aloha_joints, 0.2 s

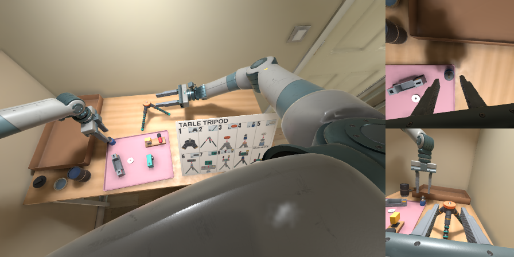R joints 63 31 -115 61 36 48 -147, 692 -71 951, 30 94 -14, 95 -30 0, 57. L joints 77 36 -111 86 80 -61 140, 625 247 898, 0 0 -100, 100 -8 0, 53. Torso joints 905. Base. Camera 118 -25 1612, 44 -20 -87, -40 -92 0
[1.343, 0.627, -1.933, 1.498, 1.395, -1.063, 2.445, 0.41, 1.092, 0.534, -2.015, 1.057, 0.628, 0.842, -2.574, 0.44, 0.905, 0.000, 0.000, 0.000]

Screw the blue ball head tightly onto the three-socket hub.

[1.332, 0.635, -1.934, 1.494, 1.387, -1.054, 2.447, 0.41, 1.085, 0.518, -2.009, 1.041, 0.629, 0.834, -2.574, 0.44, 0.905, 0.000, 0.000, 0.000]
